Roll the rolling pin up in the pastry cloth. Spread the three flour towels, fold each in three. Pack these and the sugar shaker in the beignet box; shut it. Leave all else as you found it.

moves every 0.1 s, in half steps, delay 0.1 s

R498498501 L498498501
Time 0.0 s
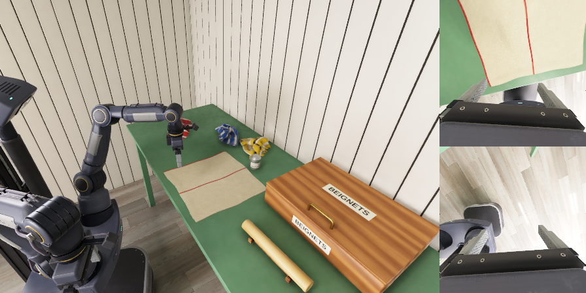C534 R418653326500600500520500402110e347609355 L450667475500600500520500402110e373615487

R497496500 L498496501
R497488500e500488500 L497488500e500488500
R497476500e500476500 L497476500e500476500
R498466501e500466500 L497466500e500466500
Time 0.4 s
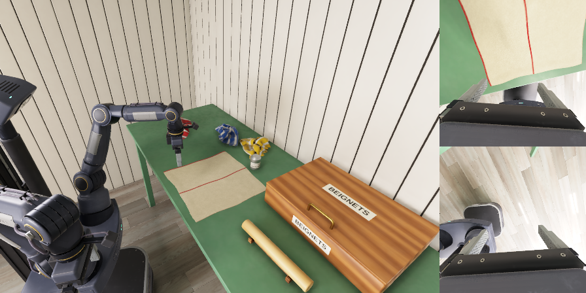C534 R418650326500600500520500402110e347606355 L450664475500600500520500402110e373613487

R498458501e502462499 L498458501e500462500
R497450500e502460499 L498450501e502460499
R497452500e502460499 L498452501e502460499
R498454501e502458499 L499454498e502458499
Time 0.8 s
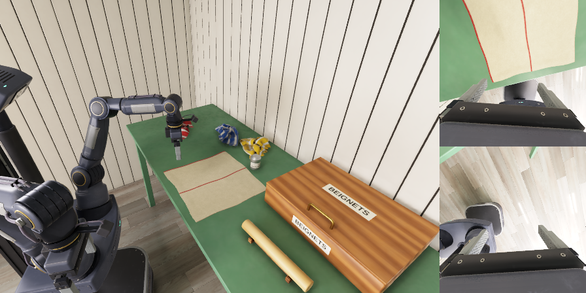C534 R418641326500600500520500402110e347600355 L450655475500600500520500402110e373607487

R498460501e500458500 L497460500e500458500
R497460500e500458500 L498458501e500458500
R497456500e500458500 L498456501e500458500
R498456501e500460500 L497458500e500460500
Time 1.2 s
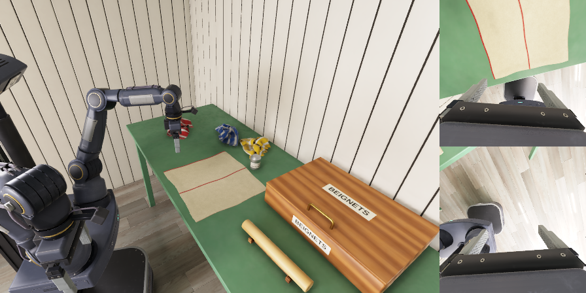C534 R418632326500600500520500402110e347591355 L450646475500600500520500402110e373597487

R498458501e500458500 L497458500e500460500
R497460500e500460500 L498458501e500460500
R497458500e500460500 L498458501e500460500
R498456501e500460500 L497458500e500460500
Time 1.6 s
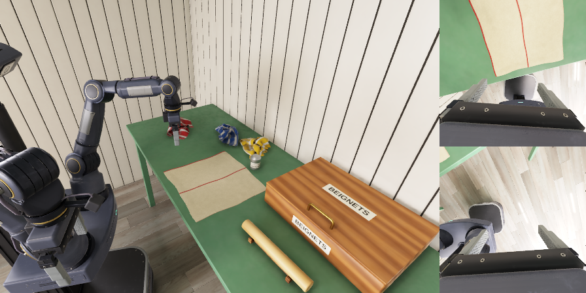C534 R418622326500600500520500402110e347580355 L450636475500600500520500402110e373586487

R498460501e500460500 L497458500e500460500
R497460500e500460500 L498460501e500460500
R497460500e499460498 L498460501e500460500
R497458500e500458500 L497460500e500458500
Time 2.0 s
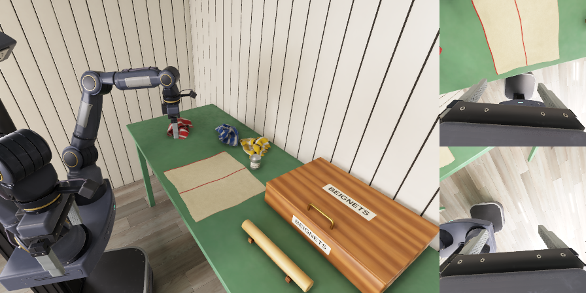C534 R418614326500600500520500402110e347573355 L450628475500600500520500402110e373580487

R498458501e500458500 L497458500e500460500
R498458501e500458500 L498458501e500460500
R497464500e498460501 L498464501e500460500
R497474500e497462502 L497474500e500462503
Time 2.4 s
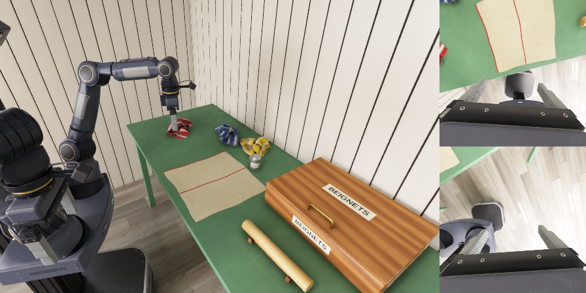C534 R418605326500600500520500402110e347564355 L450619475500600500520500402110e373570487

R497484500e498476501 L497484500e498476501
hold
R498498501
hold
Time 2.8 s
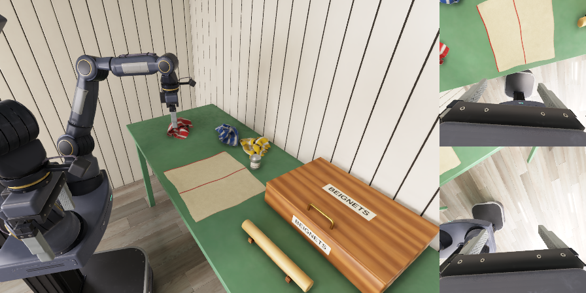C534 R418603326500600500520500402110e347559355 L450617475500600500520500402110e373565487

hold
hold
B502498503
B508492515
B517484532
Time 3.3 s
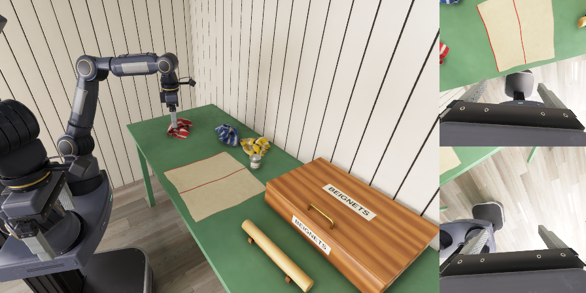C534 R418603326500600500520500402110e348559355 L450617475500600500520500402110e373565487

B525477547
B531472557
B535469564
B537467567
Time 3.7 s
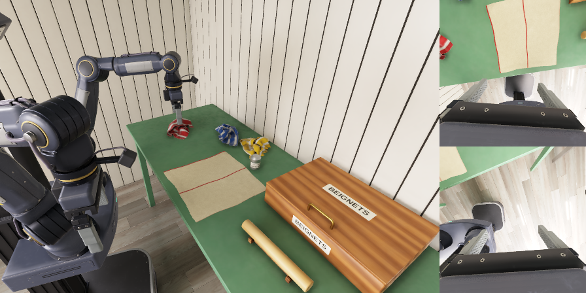C534 R441603330500600500532500405110e367559350 L452617482500600500532500405110e375565484

B533470561
B528475552
B520482537
B511490521
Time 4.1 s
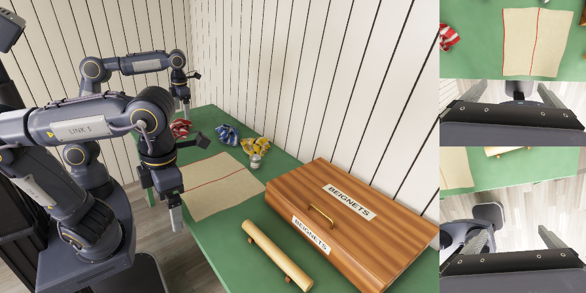C534 R472603342499600500549500413110e395559348 L456617493500600500549500413110e378565481

hold
hold
hold
hold
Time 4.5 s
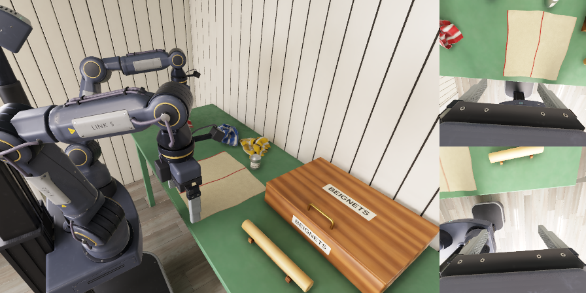C534 R477602345500600500552500415110e400559348 L455617496500600500552500415110e379565480

hold
hold
hold
B501500500
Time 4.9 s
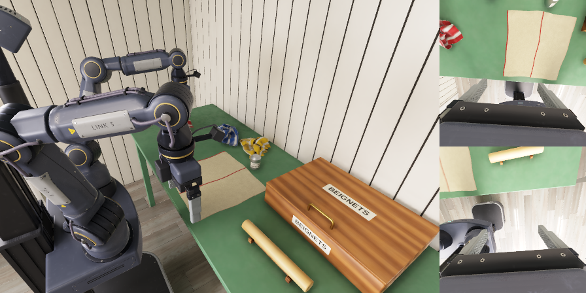C534 R477603345500600500552500415110e401559348 L455617496500600500552500415110e379565480

B510500501
B525500501
B538501502
B544501503
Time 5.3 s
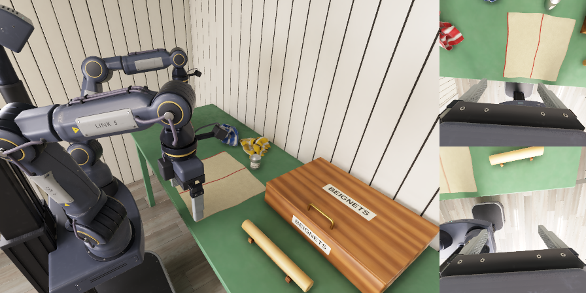C534 R480602347500600500552500415110e405559350 L458616498500600500552500415110e383565483

B542501503
B529500501
hold
hold
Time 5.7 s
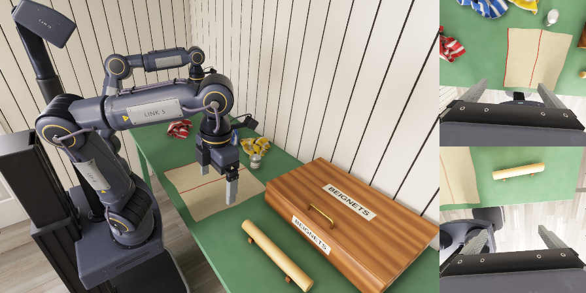C534 R497603358499600499553500415110e419559360 L474618509499600500553500415110e396565492

hold
hold
hold
hold
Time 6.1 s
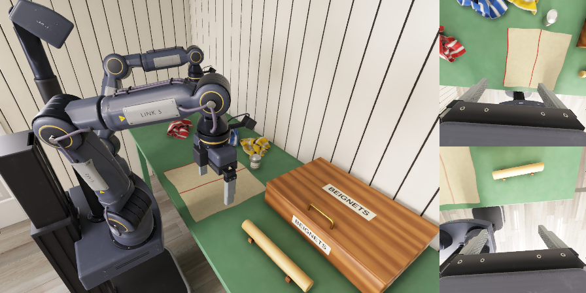C534 R495602357500600500553500415110e419559360 L472616508500600500553500415110e396565492

hold
R500502500500498500497
R514522505500484500500
R527542510500470500493
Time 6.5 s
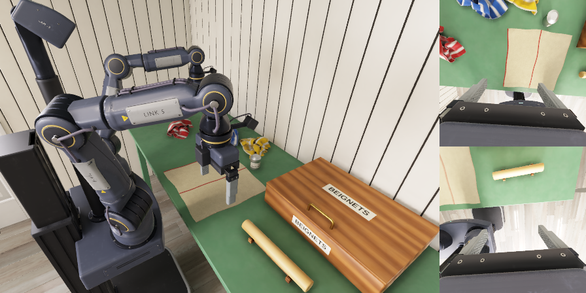C534 R496603358500600500553500415110e420559360 L473617508500600500553500415110e397565492

R534552513500464500500
R534552513500464500497
R534554513502464499500
R533552511502464499497
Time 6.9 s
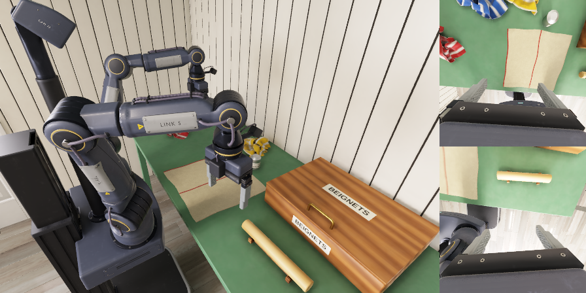C534 R503613360499600500573500431100e426559356 L473617508500600500553500415110e397565492

R533550511499466498500
R534552513499466498496
R537554513502464499500
R534552513502464499497
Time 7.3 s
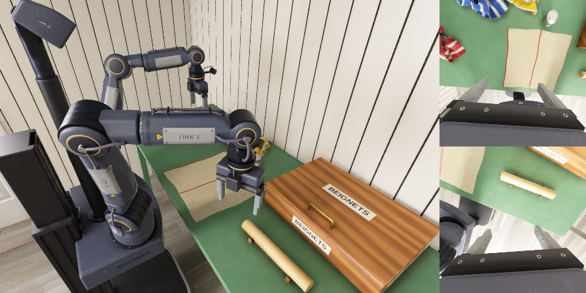C534 R512627363500600500590500456093e436560353 L473617508500600500553500415110e397565492

R534552513499464498500
R534552513499464498497
R534552513500464500500
R533552511500464500496
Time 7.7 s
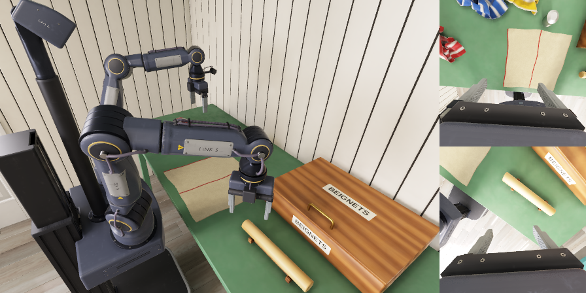C534 R519637366500600500598500478087e444562352 L473617508500600500553500415110e396565492

R534552513502464499500
R534550513502464499497
R535552511499464498500
R535552511499464498497
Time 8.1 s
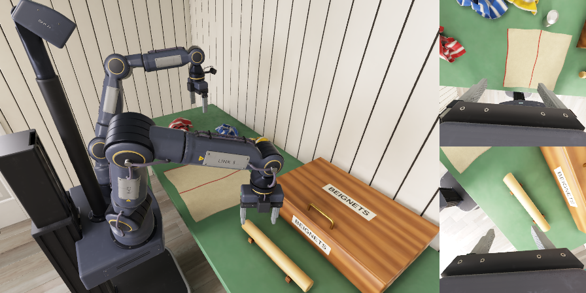C534 R528650368499600500600501509080e458567350 L473617508500600500553500415110e396565492

R534552513502464499500
R534552513502464499496
R534552513499466498500
R534552513499464498497e553536491
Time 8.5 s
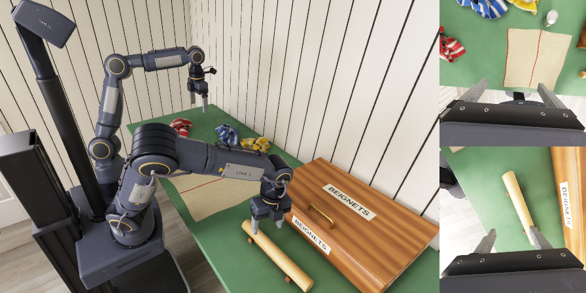C534 R535661371500600500594500533073e466571350 L473617508500600500553500415110e396565492

R534552513502464499500
R533548511502468499500
R519528509499480498500
R505508504
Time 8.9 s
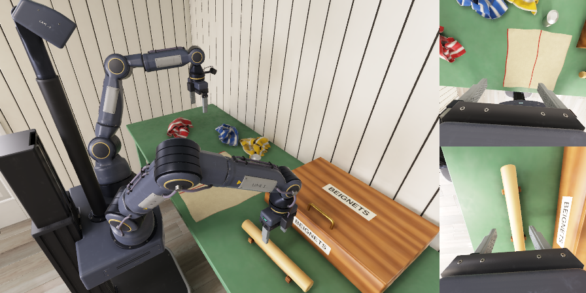C534 R543672373500600500583500556070e477579348 L473617508500600500553500415110e396565492

hold
hold
L498500501
hold
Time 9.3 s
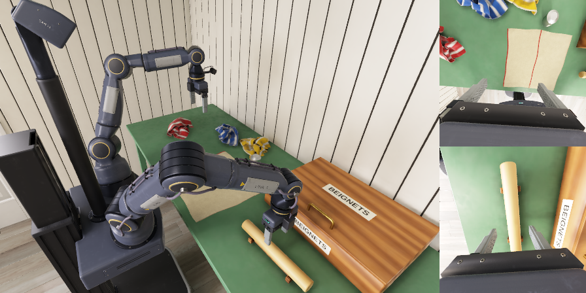C534 R544674374500600500581500559070e478580348 L473617508500600500553500415110e396565492

R496496501
hold
R496496501
hold
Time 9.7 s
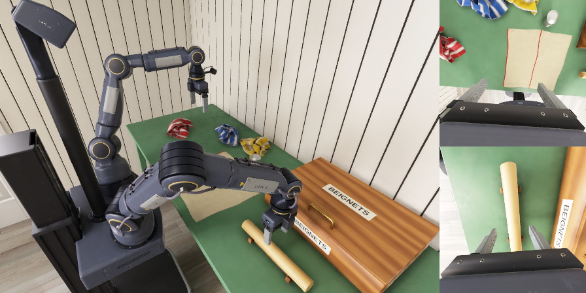C534 R544673374500600500581500559070e478579348 L473617508500600500553500415110e397565492

hold
hold
R499520498
R502544499500500500497
R502554499
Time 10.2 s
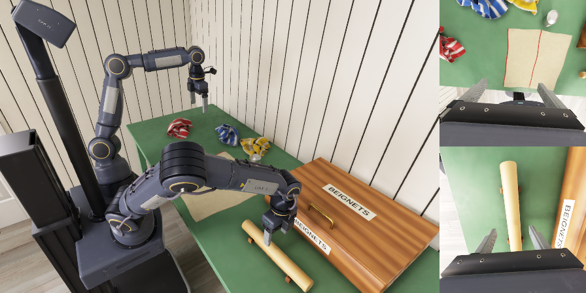C534 R544676374500600500581500559070e479580348 L473617508500600500553500415110e397565492

R502552499
R502552496
R503548498
R500538500
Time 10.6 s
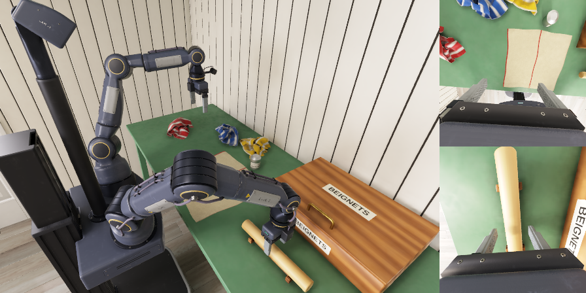C534 R545688373500600500581500559067e484585348 L473617508500600500553500415110e397565492

R497528500
R497522500
R497520500500500500497
R498512501500500500497
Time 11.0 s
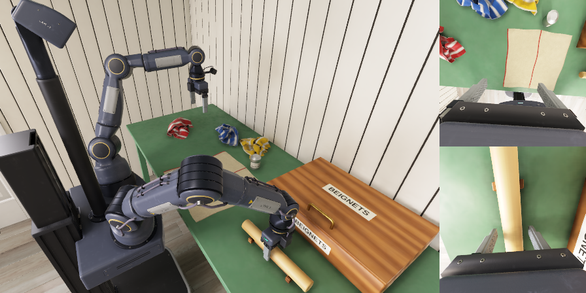C534 R545695373500600500581500559067e487588348 L473617508500600500553500415110e396565492

hold
hold
R497496500500500500497
hold
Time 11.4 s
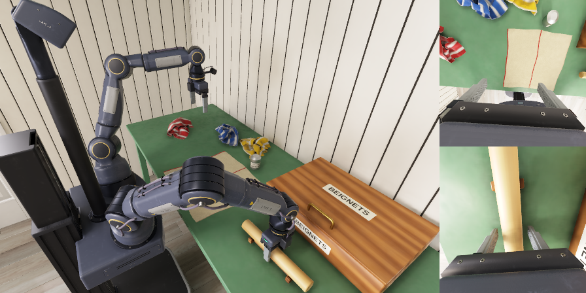C534 R545696373500600500581500559064e488589348 L473617508500600500553500415110e396565492

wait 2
R498498501502500499494
hold
R497498500500500500494
hold
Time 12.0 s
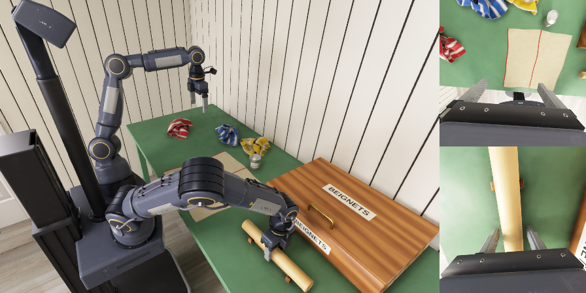C534 R545696373500600500581500558052e488589348 L473617508500600500553500415110e396565492

R497498500500500500494
hold
R498498501500500500494
hold
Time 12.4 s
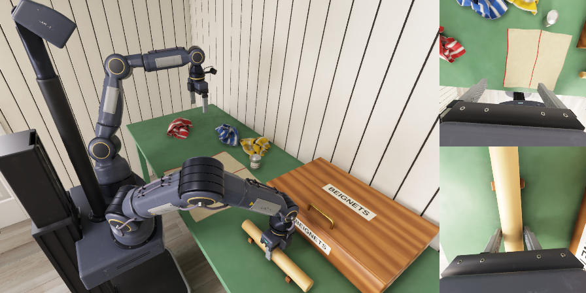C534 R545696373500600500581500558046e488589348 L473617508500600500553500415110e396565492

R498498501500500500494
hold
hold
hold
R498480501
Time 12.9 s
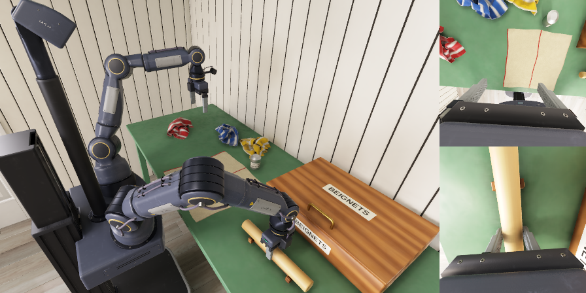C534 R545696373500600500581500559042e488589348 L473617508500600500553500415110e397565492

R498464501
R497452500
R494454502
R480462524
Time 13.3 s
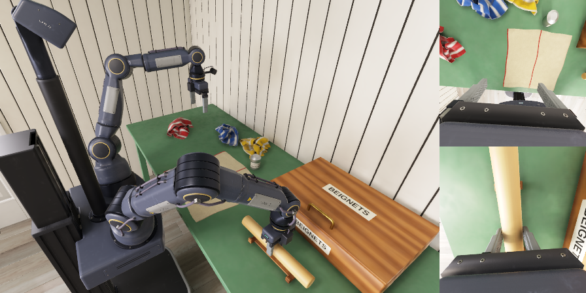C534 R545688373500600500581500559042e484585348 L473617508500600500553500415110e396565492

R464474549
R454478560
R453480561
R447488570500502500500
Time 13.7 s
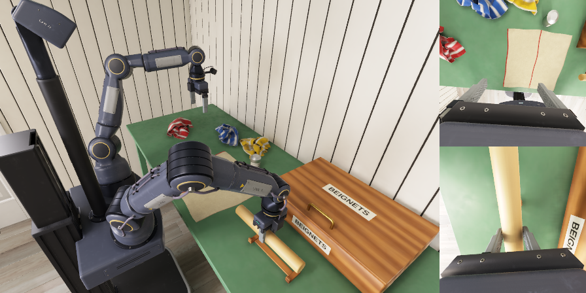C534 R538684383500600500581500558042e481581351 L473617508500600500553500415110e396565492

R443498578
R439502583500502500500
R440500581
R439500583500502500500
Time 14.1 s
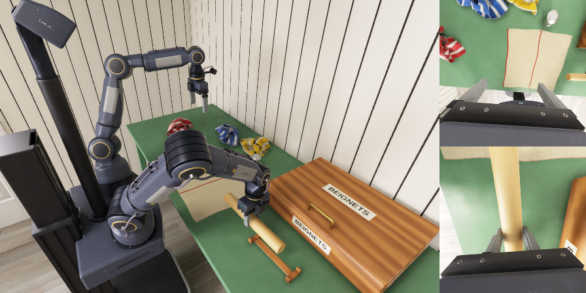C534 R526684400500600500582500557042e480578357 L473617508500600500553500415110e396565492

R439502583
R439502583501502502500e514504537
R441502582e515506538
R441502582500502500500e513504545
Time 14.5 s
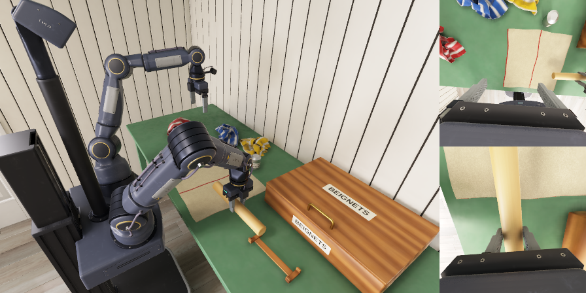C534 R512685420500600500583500556042e482577367 L473617508500600500553500415110e396565492

R439502583500502500500
R439500583
R443500581502502499500
R439500583
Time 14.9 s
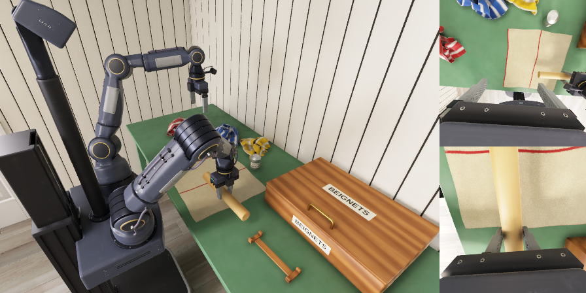C534 R501686436500600500584500555042e484578375 L473617508500600500553500415110e396565492

R441502582501502502500
R441502582501502502500
R443502578
R454510560
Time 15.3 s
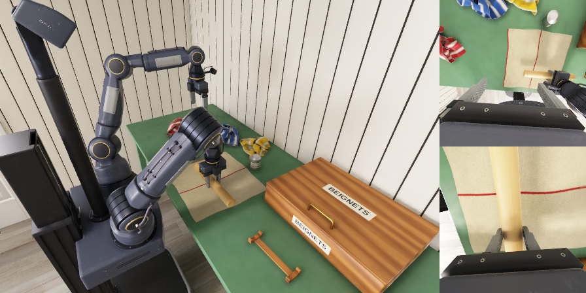C534 R488687454500600500585500553042e484580390 L473617508500600500553500415110e396565492

R468518541
R476522532
R478522531
R475522530
